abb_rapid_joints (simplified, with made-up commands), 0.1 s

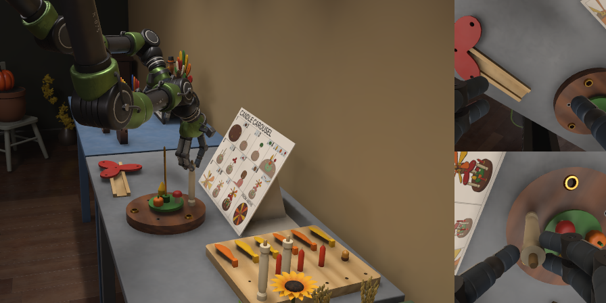R joints -20 10 80 -14 -52 -158, 573 -69 162, 0 -1 -100, -100 -4 0, 18, tips 0 -18 145, 12 16 146, -12 17 146. L joints 4 39 48 42 -95 92, 665 190 249, -13 -3 -99, 5 -100 3, 75, tips 0 47 145, 12 -46 147, -12 -45 147. Torso joints 826. Base. Camera -458 -1070 685, 72 61 -32, 65 -76 3
T_ROB_R: MoveAbsJ [-19.7,10.1,79.8,-14.4,-52.0,-157.8], v10, fine, tool0;
T_ROB_R: g_MoveTo 18.1;
T_ROB_R: Set_thumb [0.0,-18.4,145.1];
T_ROB_R: Set_index [11.5,16.5,146.1];
T_ROB_R: Set_middle [-11.5,17.2,146.3];
T_ROB_L: MoveAbsJ [4.5,39.3,48.5,41.5,-94.8,92.1], v10, fine, tool0;
T_ROB_L: g_MoveTo 75.2;
T_ROB_L: Set_thumb [0.0,46.8,145.4];
T_ROB_L: Set_index [11.5,-45.8,146.8];
T_ROB_L: Set_middle [-11.5,-45.3,146.6];
Set_torso [825.7];
Set_base [0.0,0.0,0.0];

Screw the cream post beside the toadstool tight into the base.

T_ROB_R: MoveAbsJ [-22.4,12.3,76.6,-29.6,-60.5,-130.3], v800, fine, tool0;
T_ROB_R: g_MoveTo 2.2;
T_ROB_R: Set_thumb [0.0,-5.4,139.1];
T_ROB_R: Set_index [11.5,6.5,142.1];
T_ROB_R: Set_middle [-11.5,7.2,142.3];
T_ROB_L: MoveAbsJ [4.5,39.4,48.3,41.5,-94.7,92.0], v10, fine, tool0;
T_ROB_L: g_MoveTo 75.7;
T_ROB_L: Set_thumb [0.0,47.5,145.4];
Set_base [0.0,0.1,0.0];
